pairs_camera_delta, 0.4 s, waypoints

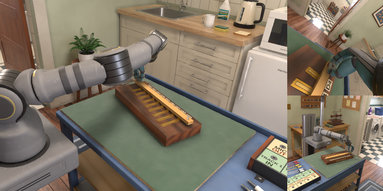R -20 -78 1044, -4 87 49, -47 -44 76, 19, tips 12 23 104, 20 54 105, 6 53 105. Base. Camera 540, 5 -87 -49

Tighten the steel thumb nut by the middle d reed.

position x=-2 y=+3 z=+0 rotation rx=-2.3 ry=+49.9 rz=+28.2 grip=-15 thumb thumb_x=+2 thumb_y=+14 thumb_z=-4 index index_x=-1 index_y=-8 index_z=-2 middle middle_x=-1 middle_y=-8 middle_z=-3 | base forward=+0 left=+0 turn_left=+0.0
